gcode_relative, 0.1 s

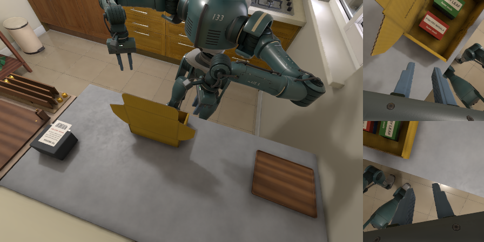R 433 -187 229, 13 16 -98, 76 -65 0, 30. L 418 191 227, 14 -17 -98, -77 -64 0, 30. Base. Camera 818 368 762, -48 -28 -83, -60 80 8

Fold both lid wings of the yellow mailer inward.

M100 (base) -1.3 -11.7 1.9
